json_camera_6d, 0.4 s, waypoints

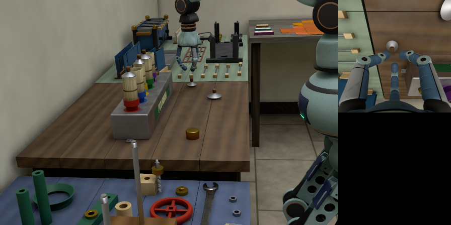R 86 -186 1799, 6 94 34, -63 30 -71, 25, tips 0 -21 147, 18 10 146, -18 10 146. Base. Camera 1352, -6 -93 -35
{"arm": {"position": [0.086, -0.186, 1.799], "rotation": [0.775, 0.173, -0.608, -0.629, 0.305, -0.715], "gripper": 0.025, "thumb": [0.000, -0.021, 0.147], "index": [0.018, 0.010, 0.146], "middle": [-0.018, 0.010, 0.146]}, "base": [0.000, 0.000, 0.000]}

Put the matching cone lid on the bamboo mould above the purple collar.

{"arm": {"position": [0.091, -0.179, 1.810], "rotation": [0.775, 0.176, -0.607, -0.629, 0.308, -0.714], "gripper": 0.026, "thumb": [0.000, -0.021, 0.147], "index": [0.018, 0.011, 0.146], "middle": [-0.018, 0.010, 0.146]}, "base": [0.000, 0.000, 0.000]}
